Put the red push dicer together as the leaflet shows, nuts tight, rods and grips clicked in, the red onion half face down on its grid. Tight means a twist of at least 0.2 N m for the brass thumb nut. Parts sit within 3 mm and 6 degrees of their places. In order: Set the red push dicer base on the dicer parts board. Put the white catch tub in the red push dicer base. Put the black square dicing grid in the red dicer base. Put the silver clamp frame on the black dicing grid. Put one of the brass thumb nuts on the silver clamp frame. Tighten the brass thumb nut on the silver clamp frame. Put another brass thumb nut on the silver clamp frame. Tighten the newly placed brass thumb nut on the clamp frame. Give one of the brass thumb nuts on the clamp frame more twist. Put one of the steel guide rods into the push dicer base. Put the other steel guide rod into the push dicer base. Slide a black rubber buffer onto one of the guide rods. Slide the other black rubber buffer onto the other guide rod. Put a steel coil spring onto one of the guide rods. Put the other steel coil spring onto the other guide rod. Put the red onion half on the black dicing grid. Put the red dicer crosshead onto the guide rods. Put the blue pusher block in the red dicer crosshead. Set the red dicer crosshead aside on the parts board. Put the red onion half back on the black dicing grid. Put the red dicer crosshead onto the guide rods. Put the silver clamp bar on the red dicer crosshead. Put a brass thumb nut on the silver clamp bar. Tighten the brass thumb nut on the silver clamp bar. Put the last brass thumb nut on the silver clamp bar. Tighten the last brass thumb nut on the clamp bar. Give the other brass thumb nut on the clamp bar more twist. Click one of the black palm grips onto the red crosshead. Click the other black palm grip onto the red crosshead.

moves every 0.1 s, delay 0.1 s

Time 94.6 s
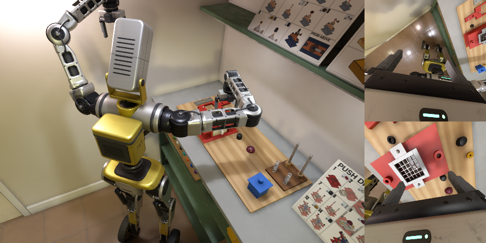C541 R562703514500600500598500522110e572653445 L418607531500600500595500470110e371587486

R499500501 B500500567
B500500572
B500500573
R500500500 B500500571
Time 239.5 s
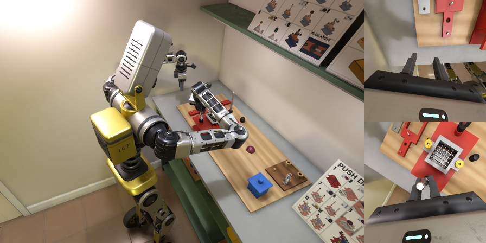C541 R530699502516590540593500462018e556667419 L502703566500600500513500401042e430651559

hold
hold
R500500500
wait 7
R500500500500500500520
hold
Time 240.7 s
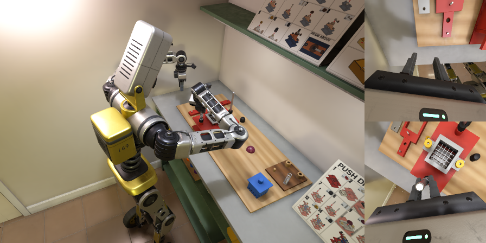C541 R530699502516591539593500462030e556667419 L502703566500600500513500401042e430651559

hold
hold
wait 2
R499487496
R497473492
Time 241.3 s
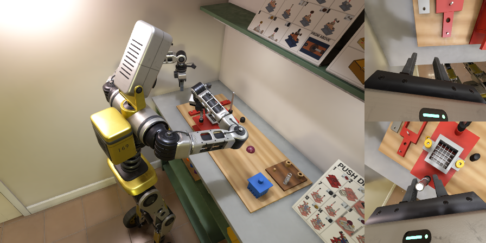C541 R530697501516591539593500462038e556666419 L502703566500600500513500401042e430651559

R496461489
R496455488500502500500
R498457490500506500500
R503464492500510500500e500470502 Le501500500
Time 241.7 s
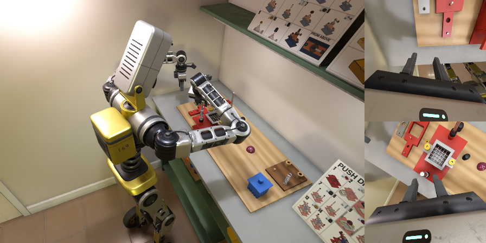C541 R529679497517590539591500458038e557657420 L502703566500600500513500401042e430651559

R516478486500513500500e503472488
R529491477500516500500e507487474
R540504468500521500500e508501466
R547511462500525500500e507502459
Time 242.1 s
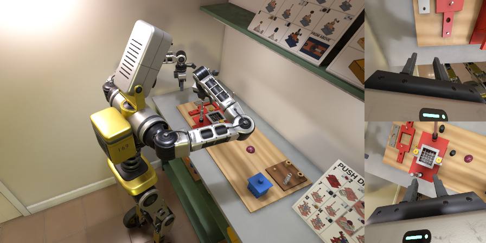C541 R540674487527590534578500437038e559650411 L502703566500600500513500401042e430651559

R550517459499529500500e505499456
R550519458500532500500e502501459
R549520458500534500500e500507466
R548521458500535500500e499509469
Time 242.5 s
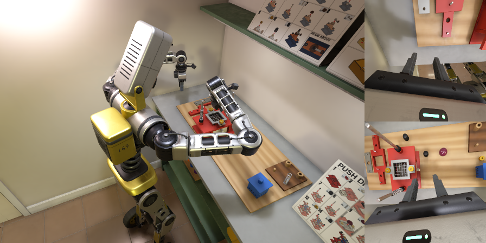C541 R561682469539590518541501409038e560652393 L502703566500600500513499401042e430651559

R548522458500536500500e497508474
R548522457499536500500e497507477
R547521458499536500500
R546521458500536500500
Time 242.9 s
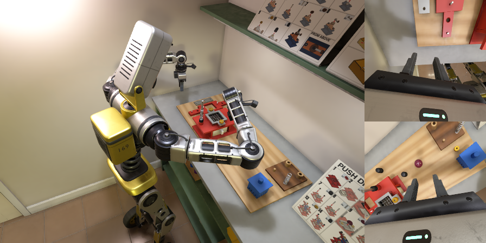C541 R582691451542591495488500401038e559655383 L502703566500600500513500401042e430651559

R546522457500535500500
R545521458500534500500
R545521459500533500500
R545522459500532499500e500505501
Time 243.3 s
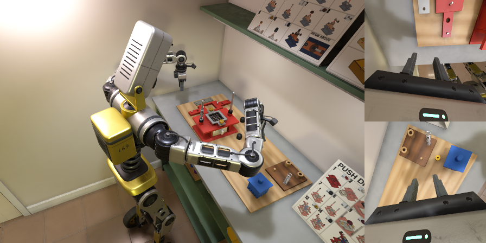C541 R602701432533591475440500420038e558659379 L502703566500600500513500401042e430651559

R544522460500530499500e501503505
R543522461500527500500e503504512
R540521466500522500500e503505516
R535520471500517499500
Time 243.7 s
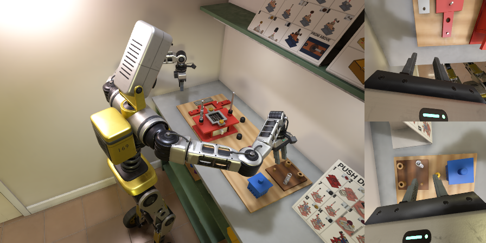C541 R620710415520591463413500451038e559661383 L502703566500600500513500401042e430651559

R525517479500511499500
R516514488500505499500
R509508496
hold
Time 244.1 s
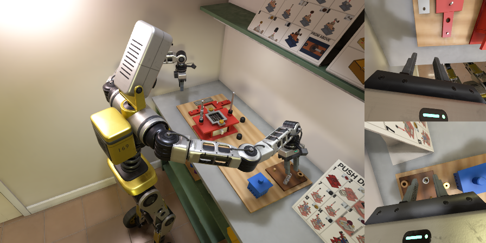C541 R628716408517591461408500461038e560663388 L502703566500600500513500401042e430651559

hold
R500500501500500500500
hold
hold
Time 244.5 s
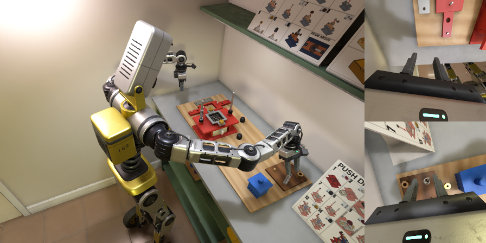C541 R628717409517591461408500461038e560663389 L502703566500600500513500401042e430651559

hold
hold
R500500501
hold
R500500501
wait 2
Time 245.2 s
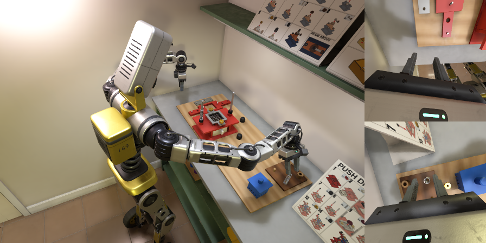C541 R628717409517591461408500461038e560663389 L502703566500600500513500401042e430651559

hold
R499505500
R498511500
R498515500
R499514500
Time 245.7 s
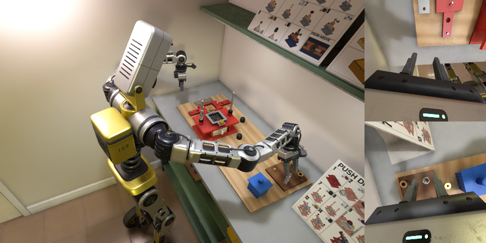C541 R627720409517591461408500461038e559665389 L502703566500600500513500401042e430651559

R500513500
R500511500
R500508500
R500506500
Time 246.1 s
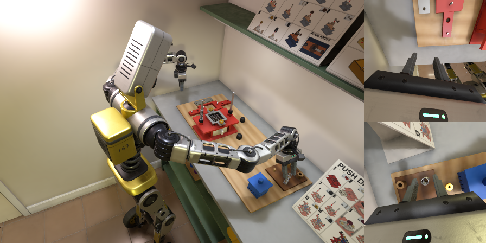C541 R627725409517591461408500461038e559667390 L502703566500600500513500401042e430651559

hold
hold
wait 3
R500500499
hold
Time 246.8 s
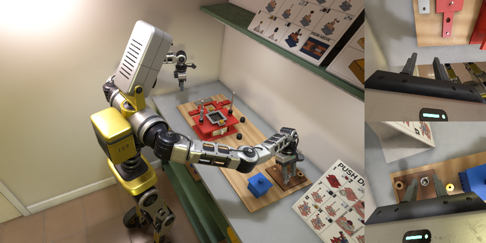C541 R627726409517591461408500461038e559667390 L502703566500600500513500401042e430651559

hold
hold
R500500500500500500462
hold
hold
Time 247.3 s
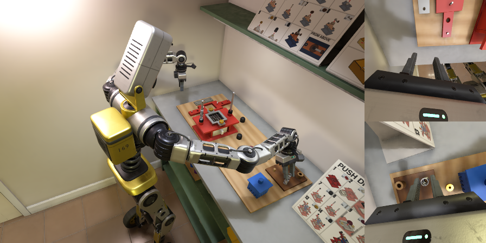C541 R627726409517591461408500461018e559667389 L502703566500600500513500401042e430651559

hold
R500493500
R500480500
R499471503
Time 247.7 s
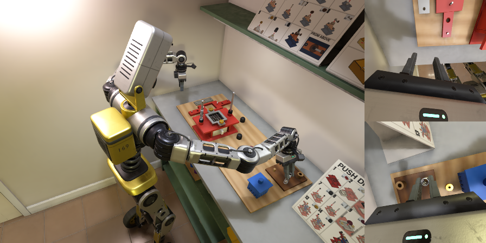C541 R627722409517591461408500461018e559666389 L502703566500600500513500401042e430651559

R495470510500499500500
R490473522500494501500
R485475536500487500500e501489501
R480476547500480500500e501489503
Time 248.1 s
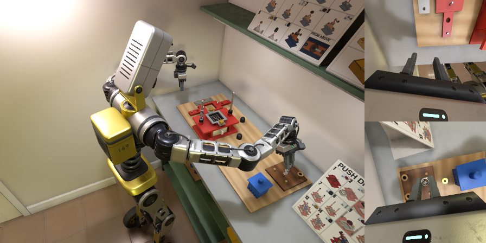C541 R623710418521591463412501452018e560661388 L502703566500600500513500401042e430651559

R477475552500475500500e502490507
R477475554500471501500e501492509
R476475555500468501500e501492511
R476474556500466500500e501491513
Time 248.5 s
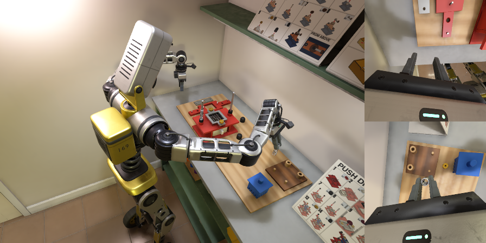C541 R613699441534591475440500420018e560657392 L502703566500600500513500401042e430651559

R476474557500465500500e501489517
R476474556500464500500e500488518
R476474557500464500500
R475474557500464500500
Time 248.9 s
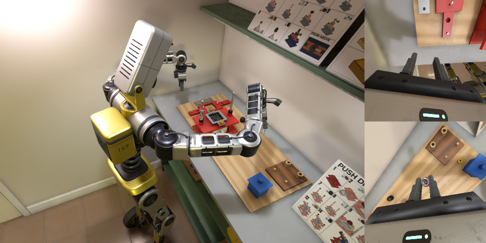C541 R603688466542590496490500401018e561652400 L502703566500600500513500401042e430651559

R474474557500464500500
R474474556501464500500
R473475556501465500500e494486529
R473474556500467500500
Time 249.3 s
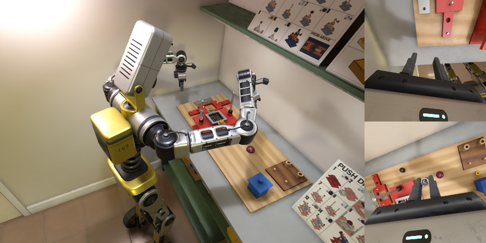C541 R591677490538591518542500409018e559647412 L502703566500600500513500401042e430651559

R473474556500470500500
R474476553500474500500
R476479547500478500500
R481485538501484499500
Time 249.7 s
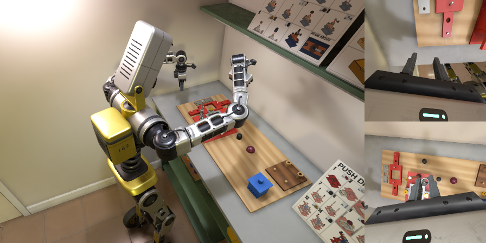C541 R580666513528591531574500433018e552641430 L502703566500600500513500401042e430651559

R486491528501491499500
R492496516500496500500
R497499507
R500500501
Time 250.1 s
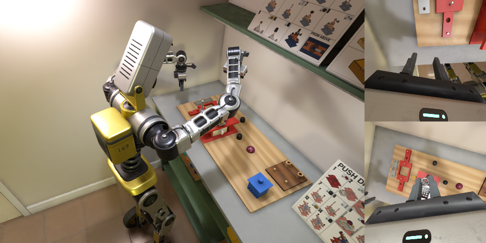C541 R576664521525591534580500440018e547639437 L502703566500600500513500401042e430651559

hold
hold
R501503500
R501506500
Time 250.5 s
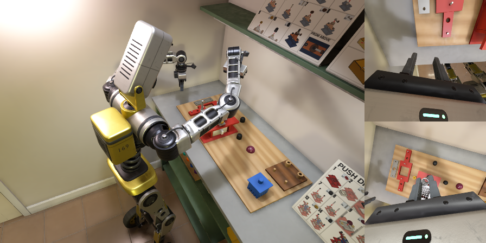C541 R576664521525591534580500440018e547640437 L502703566500600500513500401042e430651559

R501507500
R501507500
R500508500
R500509500
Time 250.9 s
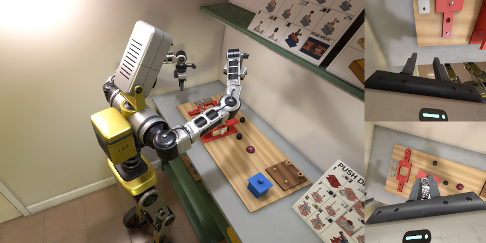C541 R576667521525591534580500440018e548642436 L502703566500600500513500401042e430651559

hold
R500502500
hold
hold
R500510500e502503495
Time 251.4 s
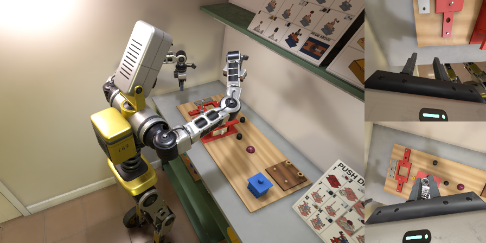C541 R576669521526591534580500440018e548643436 L502703566500600500513500401042e430651559

R500522500e505508493
R500534500
R500542500
R500544500
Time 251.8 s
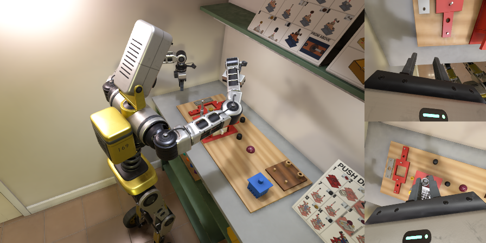C541 R576683521526591534580500439018e551649434 L502703566500600500513500401042e430651559

R500540500501500500500
R500532500
R500523500
R500515500
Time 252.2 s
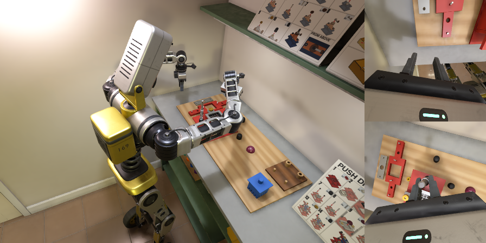C541 R576697521526590534580500439018e552657432 L502703566500600500513500401042e430651559

R500510500
R500505500
hold
hold
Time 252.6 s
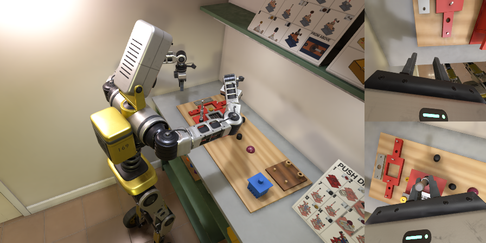C541 R576699521526590534580500439018e552658432 L502703566500600500513500401042e430651559

R500500500500500500520
hold
hold
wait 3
R500497494500500500522
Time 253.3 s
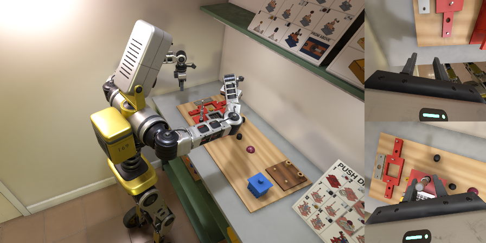C541 R576699521526590534580500439038e552658432 L502703566500600500513500401042e430651559

R499496486499500500500
R498503476498500501500
R496513468496500503500e511504472
R496521458494500505500
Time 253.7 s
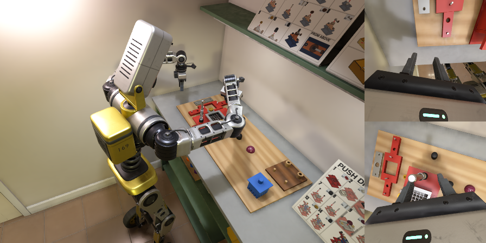C541 R576700514525591533580500439060e556659423 L502703566500600499513499401042e430651559

R497524451492500506500
R502526448491500507500
R508528449490500508500
R518529453490499508500
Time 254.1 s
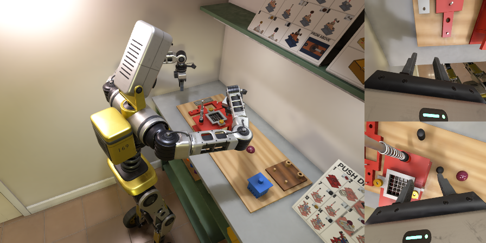C541 R576710493517596522580500439060e559664408 L502703566500600499513499401042e430651559

R526529457489499508500
R534527463490500507500
R537525468491500506500e500502504
R535523473493500505500
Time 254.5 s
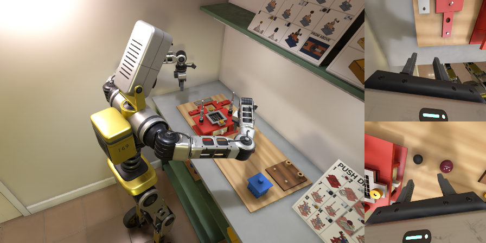C541 R588723475505600507580500440060e559667404 L502703566500600500513500401042e430651559

R530520479495500504500
R520519486496500502500
R513515492
R506509496
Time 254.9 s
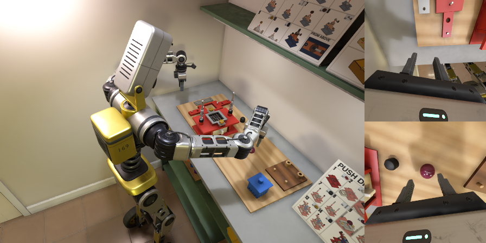C541 R599731467500600500580500440060e558669408 L502703566500600500513500401042e430651559

hold
hold
hold
R499501501500501500500
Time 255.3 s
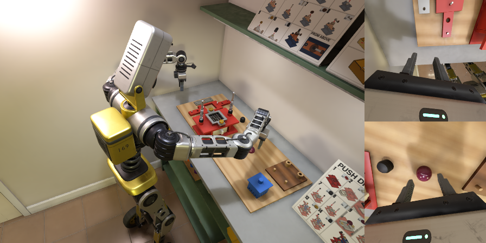C541 R600733467500600500580500440060e558669408 L502703566500600500513500401042e430651559

R498503502500501501500
R498507502
R499510501
R499513501
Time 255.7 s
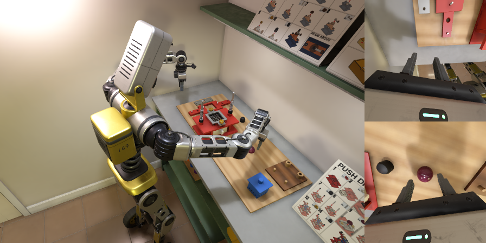C541 R599735467499600500579500439060e558670409 L502703566500600500513500401042e430651559

R500515501
R500515500
R500513500
R500509500
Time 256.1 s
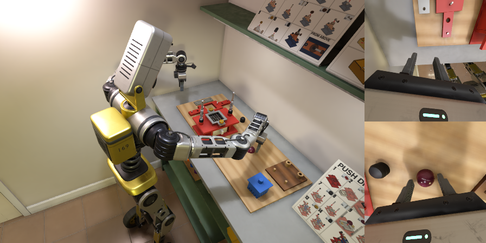C541 R599742467499600500579500439060e557673411 L502703566500600500513500401042e430651559

R500506500
hold
R500501500
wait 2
R500500500500500500485
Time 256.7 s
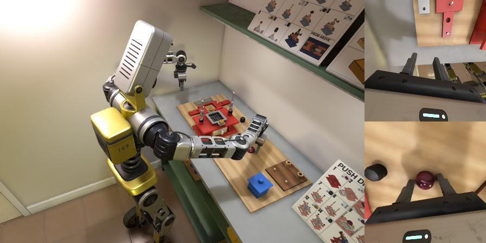C541 R599743467500600500580500439060e556674411 L502703566500600500513500401042e430651559

hold
hold
R500501500
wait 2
R500494500
R500487500
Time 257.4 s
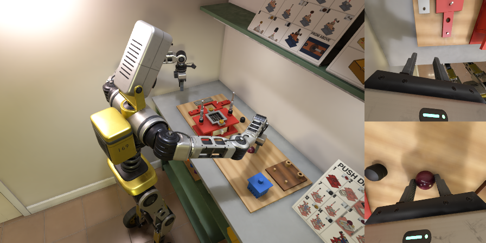C541 R599742467500600500580500439048e557674411 L502703566500600500513500401042e430651559

R500478500
R500473500500499500500
R501466500e505482495
R500462501500498500500
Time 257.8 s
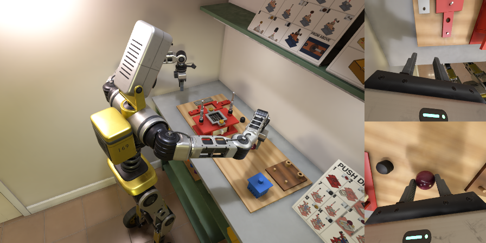C541 R599731467500600500580500440048e558668408 L502703566500600500513500401042e430651559

R498459502500497500500
R494460505500496500500
R486466513500496500500
R478474521500496501500
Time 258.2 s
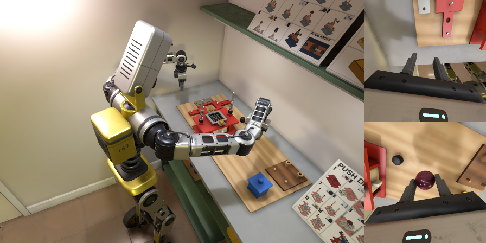C541 R596714470500600500583500444048e559661408 L502703566500600500513500401042e430651559

R472485527499495501500
R470495529499495500500e497495519
R469499530500495500500
R468499530500496500500
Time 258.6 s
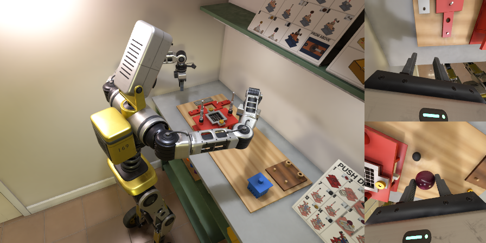C541 R584710482500600500587500451048e558659415 L502703566500600500513500401042e430651559

R468500530500496500500
R468500530500496500500
R469500530500496500500
R469499530500495500500
